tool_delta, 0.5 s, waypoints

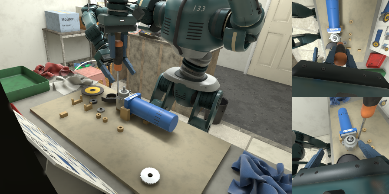R -71 302 733, 61 64 -47, -61 0 -79, 110. L -80 189 647, 0 100 0, -80 0 -60, 29. Base. Camera 438, 3 47 88, 100 -7 0

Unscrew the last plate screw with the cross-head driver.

R500500500500499500500 L500501495500500601471 B500500500
